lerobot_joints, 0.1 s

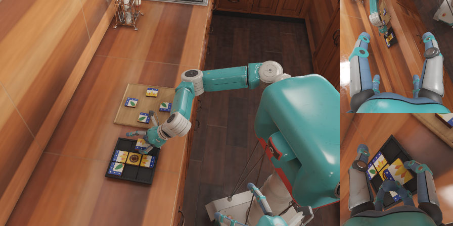R joints 71 37 -52 94 37 -103 -97, 600 -205 70, 57 -30 -77, -68 36 -64, 46, tips 0 -76 122, 30 0 125, 0 -17 79, -31 0 125. L joints 80 64 -13 83 -61 105 -142, 444 267 376, 14 -73 -67, -92 16 -37, 126, tips 0 73 123, 73 0 123, 0 -73 123, -73 0 123. Torso joints 418. Base. Camera 687 465 1076, -18 -61 -77, -96 28 0
{"right_j1.pos": 71.3, "right_j2.pos": 37.4, "right_j3.pos": -52.2, "right_j4.pos": 93.9, "right_j5.pos": 37.0, "right_j6.pos": -103.2, "right_j7.pos": -97.2, "right_grip.pos": 36, "right_thumb_x.pos": 0.0, "right_thumb_y.pos": -76.2, "right_thumb_z.pos": 121.8, "right_index_x.pos": 30.3, "right_index_y.pos": 0.0, "right_index_z.pos": 125.5, "right_middle_x.pos": 0.0, "right_middle_y.pos": -17.3, "right_middle_z.pos": 79.1, "right_ring_x.pos": -31.3, "right_ring_y.pos": 0.0, "right_ring_z.pos": 125.3, "left_j1.pos": 79.6, "left_j2.pos": 64.4, "left_j3.pos": -13.0, "left_j4.pos": 83.3, "left_j5.pos": -60.9, "left_j6.pos": 104.6, "left_j7.pos": -142.2, "left_grip.pos": 100, "left_thumb_x.pos": 0.0, "left_thumb_y.pos": 72.7, "left_thumb_z.pos": 123.1, "left_index_x.pos": 72.8, "left_index_y.pos": 0.0, "left_index_z.pos": 123.1, "left_middle_x.pos": 0.0, "left_middle_y.pos": -72.8, "left_middle_z.pos": 123.1, "left_ring_x.pos": -72.8, "left_ring_y.pos": 0.0, "left_ring_z.pos": 123.1, "t1.pos": 418.3, "forward.pos": 0.0, "left.pos": 0.0, "turn_left.pos": 0.0}

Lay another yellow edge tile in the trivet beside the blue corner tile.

{"right_j1.pos": 75.8, "right_j2.pos": 29.8, "right_j3.pos": -54.4, "right_j4.pos": 81.4, "right_j5.pos": 35.2, "right_j6.pos": -99.1, "right_j7.pos": -99.0, "right_grip.pos": 36, "right_thumb_x.pos": 0.0, "right_thumb_y.pos": -76.9, "right_thumb_z.pos": 122.1, "right_index_x.pos": 22.9, "right_index_y.pos": 0.0, "right_index_z.pos": 123.9, "right_middle_x.pos": 0.0, "right_middle_y.pos": -17.3, "right_middle_z.pos": 78.9, "right_ring_x.pos": -24.5, "right_ring_y.pos": 0.0, "right_ring_z.pos": 123.8, "left_j1.pos": 79.6, "left_j2.pos": 64.4, "left_j3.pos": -13.0, "left_j4.pos": 83.3, "left_j5.pos": -60.9, "left_j6.pos": 104.6, "left_j7.pos": -142.3, "left_grip.pos": 100, "left_thumb_x.pos": 0.0, "left_thumb_y.pos": 72.7, "left_thumb_z.pos": 123.1, "left_index_x.pos": 72.8, "left_index_y.pos": 0.0, "left_index_z.pos": 123.1, "left_middle_x.pos": 0.0, "left_middle_y.pos": -72.8, "left_middle_z.pos": 123.1, "left_ring_x.pos": -72.8, "left_ring_y.pos": 0.0, "left_ring_z.pos": 123.1, "t1.pos": 418.3, "forward.pos": 0.0, "left.pos": 0.0, "turn_left.pos": 0.0}
